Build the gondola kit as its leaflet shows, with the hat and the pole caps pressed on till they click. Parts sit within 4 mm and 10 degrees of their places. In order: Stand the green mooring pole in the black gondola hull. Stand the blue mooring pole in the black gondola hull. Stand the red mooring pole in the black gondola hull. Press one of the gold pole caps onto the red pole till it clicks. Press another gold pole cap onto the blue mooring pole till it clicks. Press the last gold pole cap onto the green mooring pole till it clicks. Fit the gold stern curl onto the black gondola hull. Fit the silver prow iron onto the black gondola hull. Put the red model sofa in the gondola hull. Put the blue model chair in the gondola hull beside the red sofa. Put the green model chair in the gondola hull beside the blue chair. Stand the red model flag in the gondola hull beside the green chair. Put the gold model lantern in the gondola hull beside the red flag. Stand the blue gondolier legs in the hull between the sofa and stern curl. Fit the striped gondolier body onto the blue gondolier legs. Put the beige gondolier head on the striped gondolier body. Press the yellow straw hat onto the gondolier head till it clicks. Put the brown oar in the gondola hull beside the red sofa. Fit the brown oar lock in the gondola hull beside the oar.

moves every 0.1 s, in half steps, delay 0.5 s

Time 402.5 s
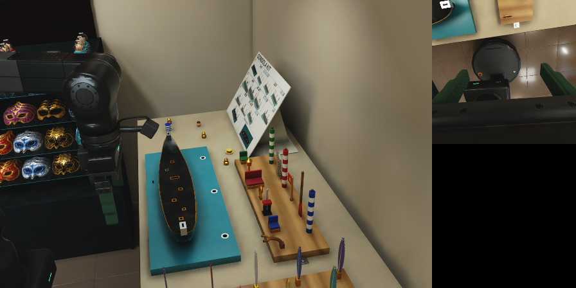C529 R442617410500600500511500401110e353540431

hold
B502503500
B508510502
B516521504
B524531505
R503500508 B530539506
B535545507
B537549508
B538550508
B538549508
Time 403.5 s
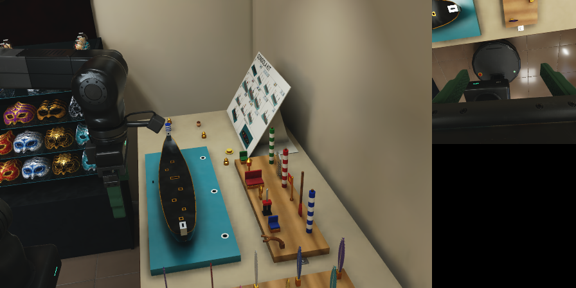C529 R445617417500600500512500401110e356540435

B535546507
B531541506
B526534505
B519525504
B511515503
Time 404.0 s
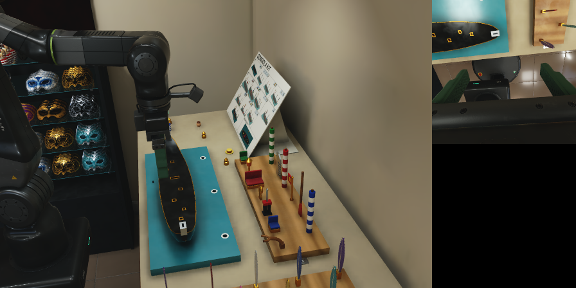C529 R462617448500600500515500401110e372540462

hold
hold
hold
hold
hold
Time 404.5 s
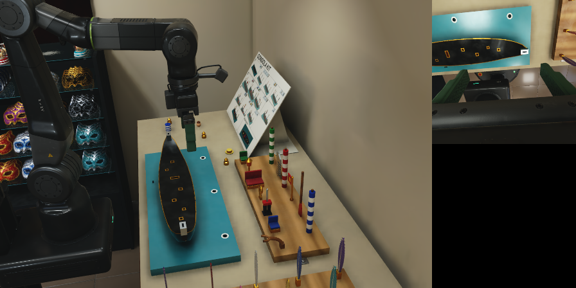C529 R474617471500600500517500401110e384540486

hold
hold
R507508520
R520516543
R532524563
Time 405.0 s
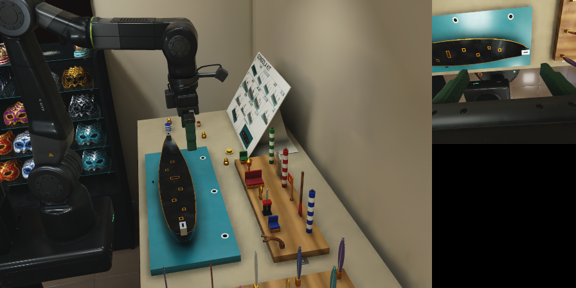C529 R474617471500600500517500401110e385540487

R539530575
R542534582
R543534585
R543534585
R541534584
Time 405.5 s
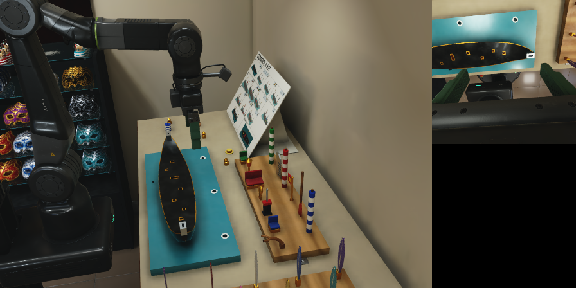C529 R477619477500600500517500401110e387540487

R537530574
R529524564
R523518546
R514512533
R507506517
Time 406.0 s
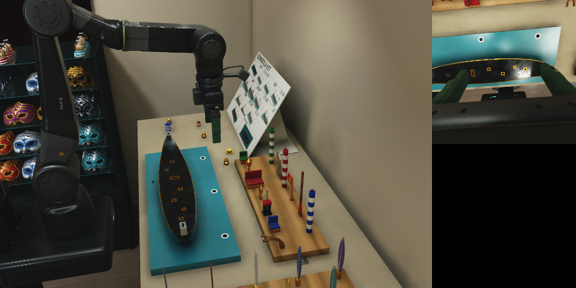C529 R489628500500600499517500401110e400542492

hold
hold
hold
hold
hold
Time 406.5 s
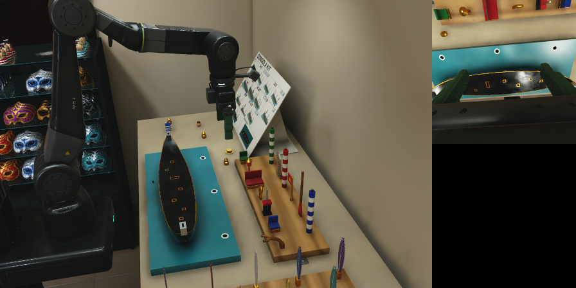C529 R496634514500600500517500401110e410545498

R497498496
R496496495
R496498498
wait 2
R514504517500500500460
R533510536500500500460
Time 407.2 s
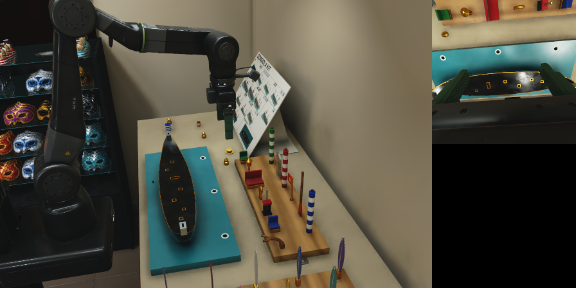C529 R496634514500600500517500401110e410545498

R551518557500500500460
R561522569500502500460
R565524574501500498460
R567526574501500498466
R567524574
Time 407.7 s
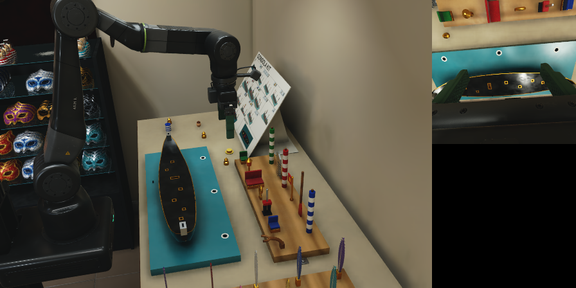C529 R498635516500600500517500401110e411545499

R568524575
R567524574
R564526571
R557528563
R546530550
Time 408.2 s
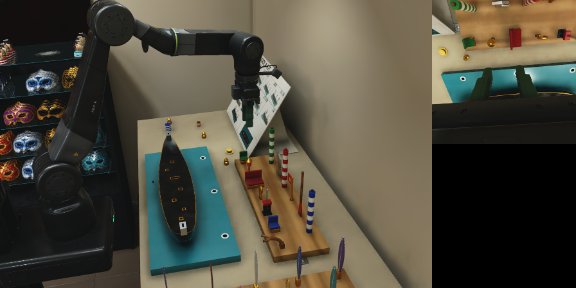C529 R516641535500600500516500401036e428554510

R524530527
R507528508
R498516499
hold
hold
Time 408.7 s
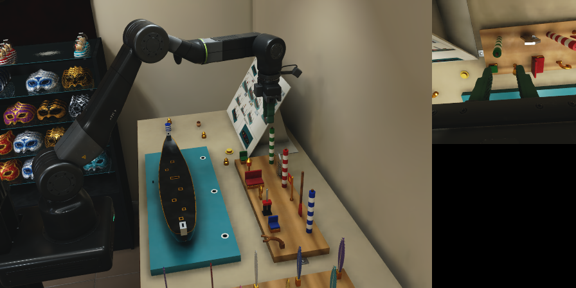C529 R534649554500600500516500401036e446571523

hold
R499518497
R500542496
R500556496
R499558497
R496550498
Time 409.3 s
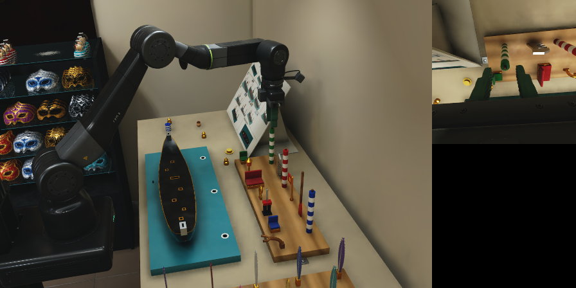C529 R536654556500600500516500401036e450575526

R496538498
R498518499
R498504499
hold
R497498496500500500464
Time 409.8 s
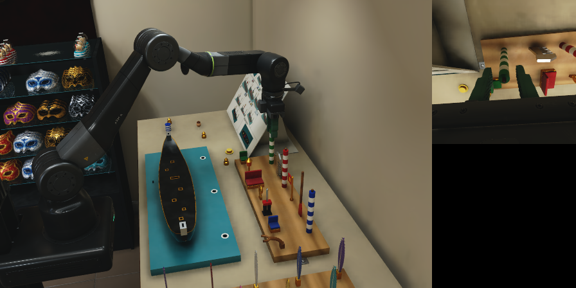C529 R536665556500600500516500401036e452578527

hold
hold
R498498499
hold
hold
R498494499
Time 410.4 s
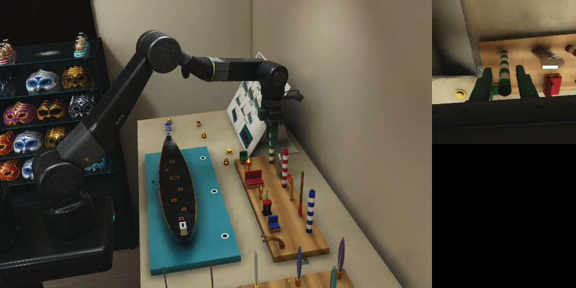C529 R536670556500600500516500401036e453580528

R498478499
R499460497
R498440495
R493430487
R482424465
R470428441
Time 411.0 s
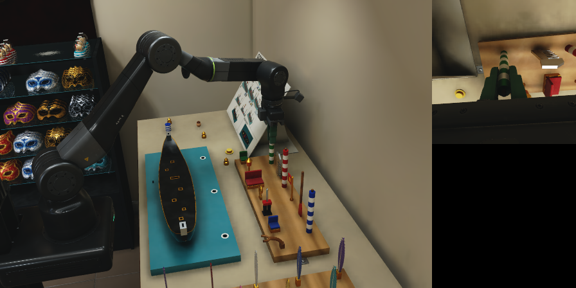C529 R536670556500600500516500401015e453580528

R462452418
R455480406
R452500399
R450506398
R452508399
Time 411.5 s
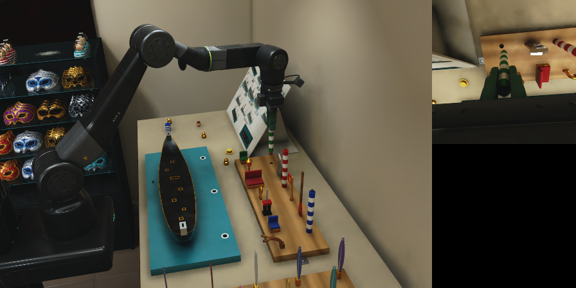C529 R534655553500600500516500401015e448573524

R452508399
R452508399
R451508401
R451508401
R452508399
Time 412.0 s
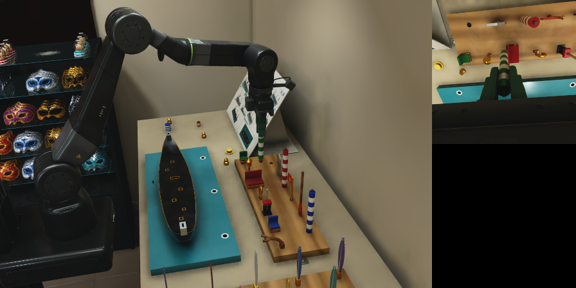C529 R522649528500600500516500401015e437559510

R452508399
R451508401
R451512401
R454518405
R461528420
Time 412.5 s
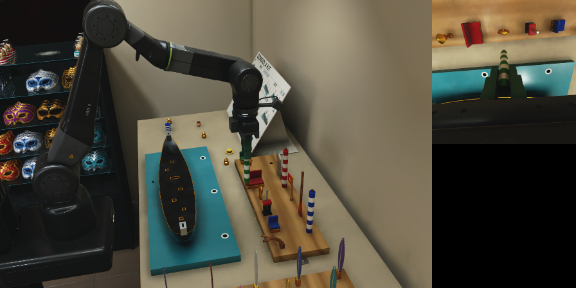C529 R510652501500600500516500401015e427551498

R470538441
R483540468
R494534490
R497520501
hold
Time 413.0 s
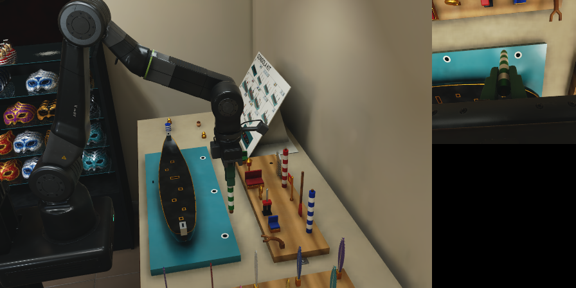C529 R497656474500600501516500401015e420548488

hold
hold
hold
hold
R499498502
